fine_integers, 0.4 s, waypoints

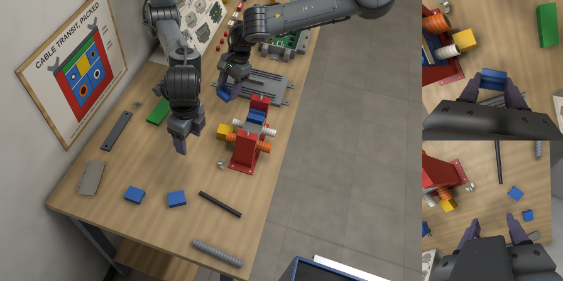R 421 -289 181, 0 0 -100, 70 -71 0, 60. L 198 -109 94, 12 -25 -96, -89 -45 1, 50. Base. Camera 925 -366 894, -56 15 -81, 27 96 0
42063,-28867,18087,-29048,-11935,-16,5961,19755,-10871,9363,25285,-15531,3474,4966,0,0,0

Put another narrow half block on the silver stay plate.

42081,-28872,18100,-29052,-11937,-10,5961,28984,-10445,18090,26825,-12417,3430,3970,-2,-3,1
